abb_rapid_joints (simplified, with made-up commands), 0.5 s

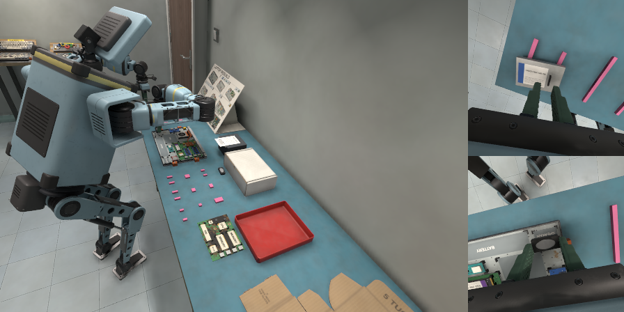R joints 117 29 -92 121 93 -84 -59, 372 -64 51, -13 8 -99, 51 86 0, 44. L joints 129 46 -102 99 95 -82 33, 533 245 70, 0 0 -100, -34 -94 0, 19. Torso joints 356. Base. Camera -373 -1015 713, 70 42 -58, 56 -82 9
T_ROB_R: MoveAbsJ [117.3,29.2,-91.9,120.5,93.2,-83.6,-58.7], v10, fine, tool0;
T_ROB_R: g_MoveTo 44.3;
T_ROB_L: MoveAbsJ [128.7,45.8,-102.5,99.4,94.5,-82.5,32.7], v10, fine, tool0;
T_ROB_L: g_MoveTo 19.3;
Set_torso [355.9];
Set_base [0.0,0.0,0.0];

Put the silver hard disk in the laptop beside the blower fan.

T_ROB_R: MoveAbsJ [116.0,28.8,-92.8,120.7,91.5,-82.9,-58.0], v20, fine, tool0;
T_ROB_R: g_MoveTo 34.3;
T_ROB_L: MoveAbsJ [126.5,49.3,-102.1,104.3,89.9,-75.8,35.9], v40, fine, tool0;
Set_base [0.0,-0.1,0.0];
